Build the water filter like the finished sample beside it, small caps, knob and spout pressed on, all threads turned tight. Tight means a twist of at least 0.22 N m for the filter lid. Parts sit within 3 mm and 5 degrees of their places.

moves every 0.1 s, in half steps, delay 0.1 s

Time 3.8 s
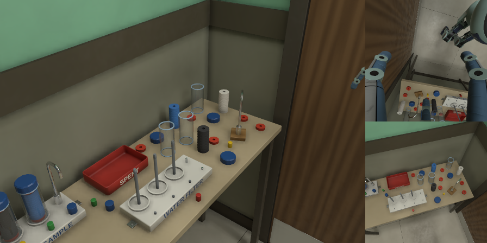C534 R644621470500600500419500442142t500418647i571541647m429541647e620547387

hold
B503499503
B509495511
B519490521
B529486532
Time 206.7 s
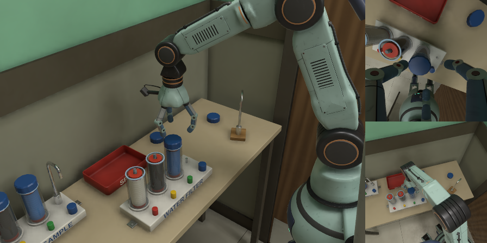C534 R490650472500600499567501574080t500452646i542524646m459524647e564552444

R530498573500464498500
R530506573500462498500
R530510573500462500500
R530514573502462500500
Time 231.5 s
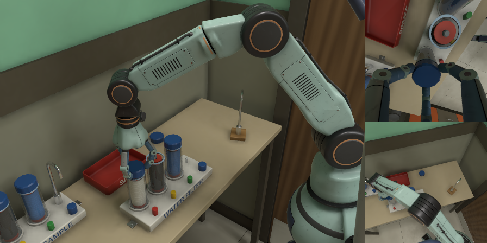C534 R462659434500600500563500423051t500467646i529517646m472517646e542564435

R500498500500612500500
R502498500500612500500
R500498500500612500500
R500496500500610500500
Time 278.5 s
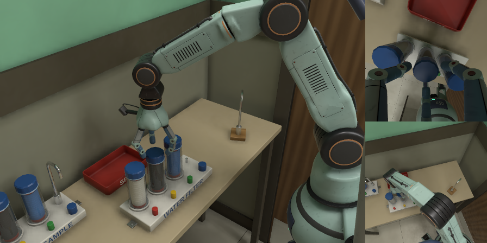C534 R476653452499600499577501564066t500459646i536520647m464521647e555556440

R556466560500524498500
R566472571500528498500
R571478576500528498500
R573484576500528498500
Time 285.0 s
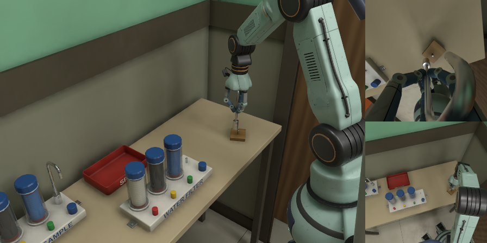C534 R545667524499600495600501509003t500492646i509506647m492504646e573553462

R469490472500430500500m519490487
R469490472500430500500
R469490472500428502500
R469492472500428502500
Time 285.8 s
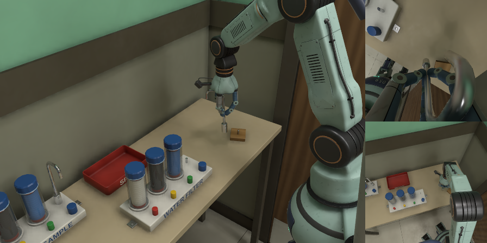C534 R532663513503600497546501589003t500492647i509506647m492504646e571552456

R469494472500430502500
R469494472500430502500
R471496473500430502500
R469496472500428502500
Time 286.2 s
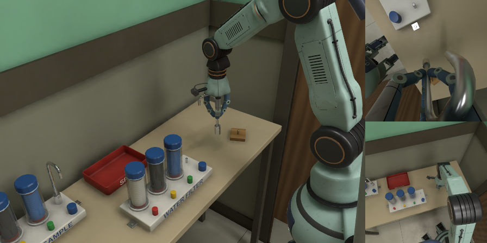C534 R526662507503600499495501600003t500492647i509506647m492505646e571551453

R469496472500428502500
R471496473500430500500
R472496471500430500500
R469498472498430501500
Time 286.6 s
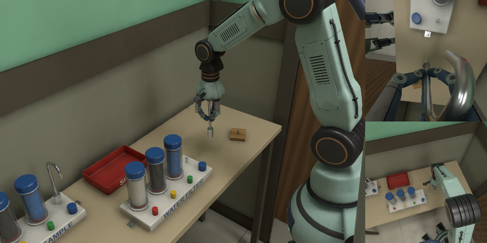C534 R519661501502600501444500583003t500492647i509506647m492505646e570551451

R469498472498430501500
R469500472500430502500
R469500472500430502500
R469500472498428500500
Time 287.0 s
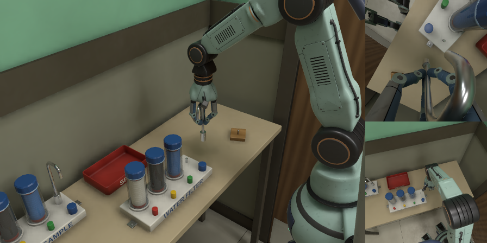C534 R513661495501600501410500544003t500492647i509506647m492505646e569551449

R471500473498430500500
R471504473500430500500
R469506472500428502500
R469508472498430501500
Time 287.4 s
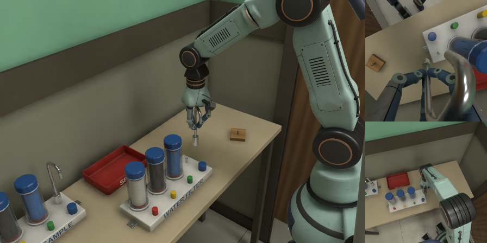C534 R506661489500600501400500492003t500492647i509506647m492505646e567552448

R471510475498434500500
R474516478498442500500
R483522484500458500500
R490520490500476500500t501514492i481487487m516493490
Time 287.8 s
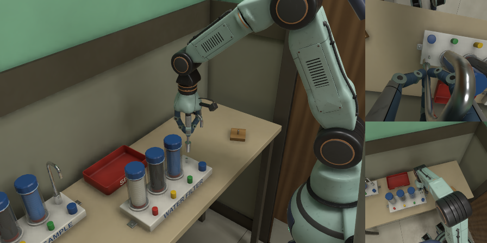C534 R500664483500600500416500445003t500492647i509506647m492505646e563553448

R497510495500490500500t501511494i484489489m513494492
Rt501511494
Rt501511494
R500500500t501512494
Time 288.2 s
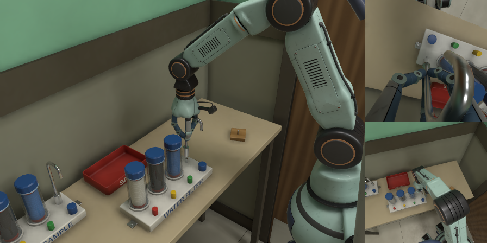C534 R499666482500600500423500436003t500491647i510506647m492505646e561554449

R498504500498500500500
R498508501493500494500
R498512501493500494500
R498514501
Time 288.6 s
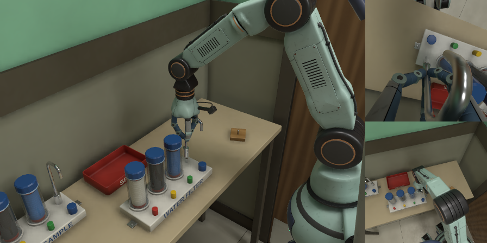C534 R499667482502600498423500436003t500491647i510506647m492505646e560555450

R502512500
R502510499
R500508500
hold
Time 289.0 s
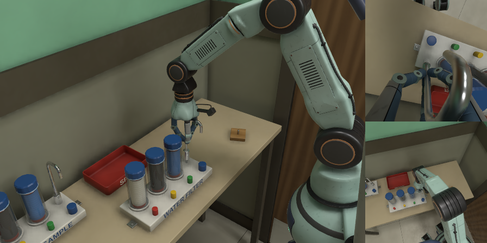C534 R499670482503600496423500436003t500491647i510506647m492505646e558556451

hold
hold
R500508500
R500518498
R505518497503500503500
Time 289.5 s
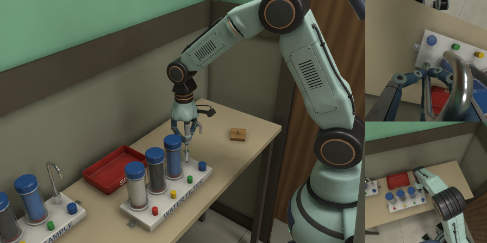C534 R498672482503600497423500436003t500491647i510506647m492505646e557557451

R508510494506500508500
hold
R502502499501500502500
hold
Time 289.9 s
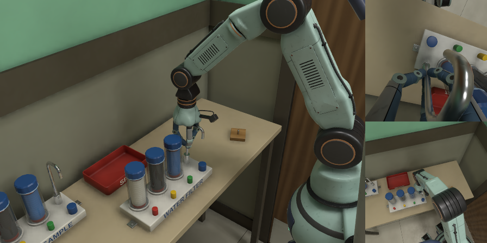C534 R499674481499600499423499436003t500491647i510506647m492505646e558556450

R500500500
Rt501509496i487491492m510495495
R500500500500502500500t500503499i495497498m503498499
Rt500499500i501501500m499501500
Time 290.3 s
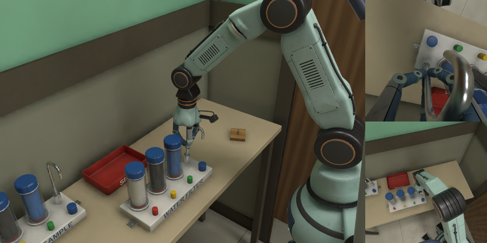C534 R499674481499600500423499436003t500491647i510506647m492505646e558556450

Rt500497500i503502500m498502500
Rt500495499i504502499m496503499
R500496500t500482499i514508499m485509500
R500490500i512507499m486507500
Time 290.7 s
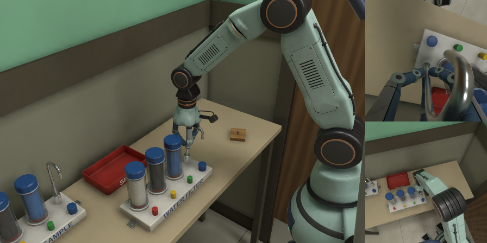C534 R499674481499600500422499437009t500488647i512508647m490506646e558556450

R500478498t500488500i509505500
R500462498t500497500m496502500
R502444499
R502430499
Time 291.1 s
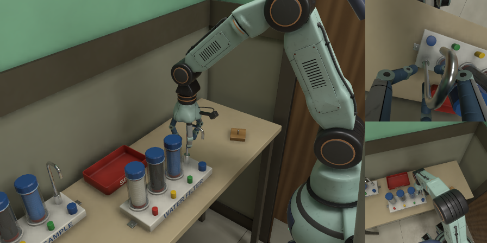C534 R499669481499600500422499437038t500472647i523514647m477513646e561554449

R503422497500498498500
R503422497
R501438496
R500452498
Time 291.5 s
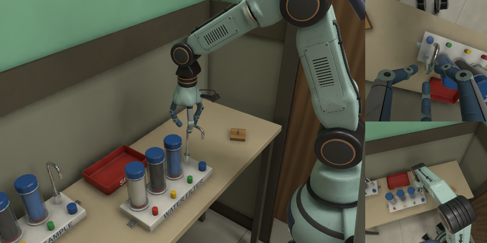C534 R500651480499600500423500436038t500473647i523514647m477513646e570550444

R500476500
R500492500
R500500500
hold
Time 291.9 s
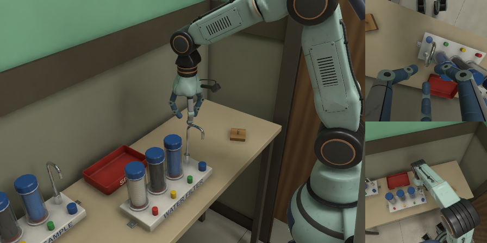C534 R500647480500600500423500436038t500473647i523514647m477513646e571549444

R500502500500504500500t500505500i496497500m504498500
R505502497500512500500
R510502492500522500500t500505500i495497500m504498500
R512502491500528500500t500505500i495497500m504497500
R512504491500528500500t500505500i495497500m504497500
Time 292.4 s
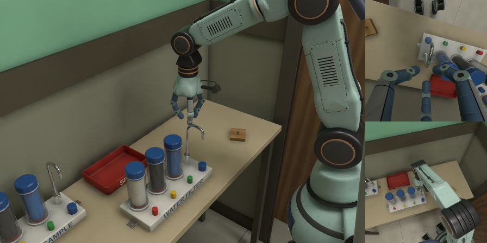C534 R501647479500600500418500443029t500478647i520511647m480512646e572549443

R510504490500528500500t500505500i495497500m504497500
R510502490500526500500t500505500i495497500m504498500
R508500494500516500500t500505500i495497500m504498500
Rt500505500i495497500m504498500
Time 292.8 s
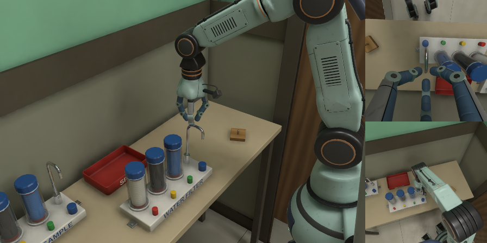C534 R504648477500600500408500462018t500484647i514508647m484509647e574548442

Rt500505500i495497500m504498500
Rt500505500i495497500m504498500
Rt500505500i495497500m504497500
Rt500505500i495497499m505497500
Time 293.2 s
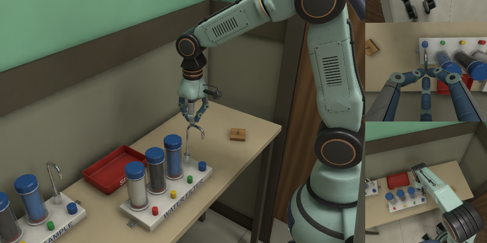C534 R504648477500600500407500464006t500490647i509505647m489507647e574548442

Rt500505500i496498499m505497500
Rm505497500
R500502500t500503498i496497498m503498498
R500508500t500506497i492495496m506497496
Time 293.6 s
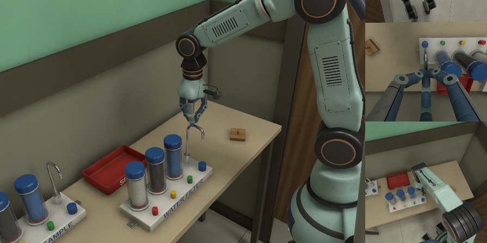C534 R504648477500600500407500464000t500493648i507505648m492504648e574548442

R500512500m506497496
R498512501
R495510503
R495508505t500508496i490493494m509495495
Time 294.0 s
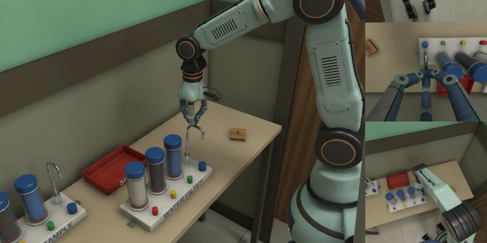C534 R504650477500600500407500464000t500494647i506504648m493504647e573548442

R494510507i489492494
R492514506t500509495i488491492m510494494
R495516505t500510495i487490492m511493494
R497520503i486490491m512493493
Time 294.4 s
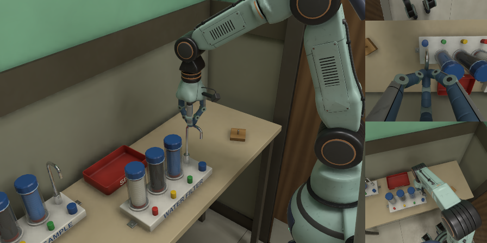C534 R503650478500600500407500464000t500494647i506505648m493504647e572549443

R497524503t500511494i485489490m513492492
Rt500512494i484488489m514491491
Rt500513493i483488488m515491491
Rt500514493i482487487m516490490
Rt500515492i481487486m517490489
Ri480486485m518489488
R500512500t500516491i479486484m519489487
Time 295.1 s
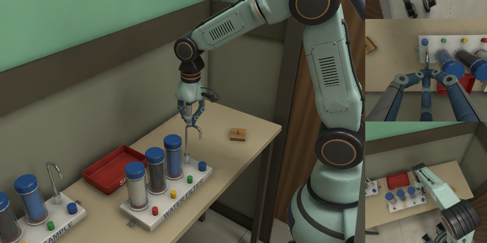C534 R502651479499600500407499464000t500494647i506505648m494504646e571549443

R500500500t500517490i478485483m520488486
R500484500i477484482m521488485
R502472500t500518489i476484481m521487484
R502474500t500519489i476483480m522487484
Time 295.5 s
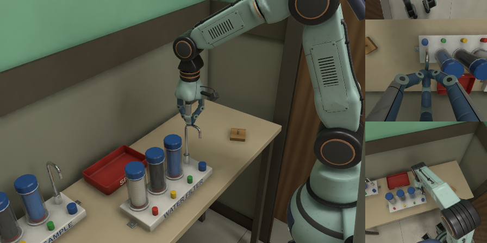C534 R502649479500600500407500464000t500495646i505504648m494504646e572549443

Rt500518489i477485481
Rt500519488i476484480m523487483
Rt500520487i475484479m524486481
R502496499m524486482
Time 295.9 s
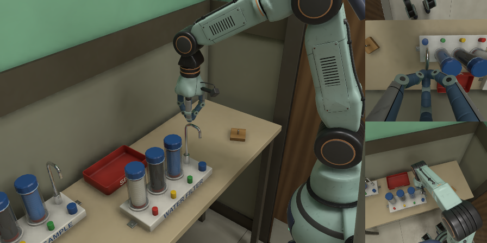C534 R502646479500600500407500464000t500495647i504505648m494503646e573548443

R512480491t500507494i488491488m512493490
R525462479t500481500i513505498m488507499
R543450465500500498500t500468500i531515499m470518500
R555450457t500464501i532517501m469519502
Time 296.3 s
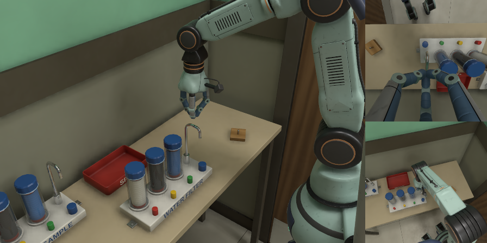C534 R506641476500600500407500464005t500488646i508505645m491504644e577547440

R550466460
R538486470
R520498486
Rt500499500i501501500m499500500
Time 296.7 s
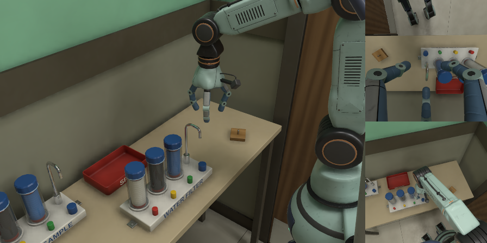C534 R516635468500600501407500464069t500457647i537521647m463521647e590544434

Rt500501500
Rt500501500
hold
hold
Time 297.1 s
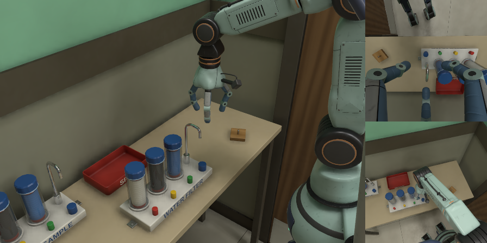C534 R516635468501600500407501464070t500457647i537521647m463521647e590544434

hold
hold
hold
R500500498
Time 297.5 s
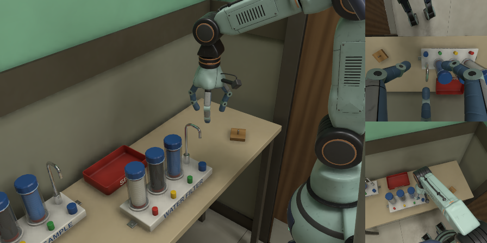C534 R516635468501600500407501464070t500457647i537521647m463521647e590544434

hold
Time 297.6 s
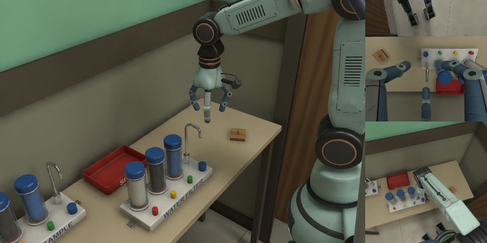C534 R516635468501600500407501464070t500457647i537521647m463521647e590544434

R500500500
done
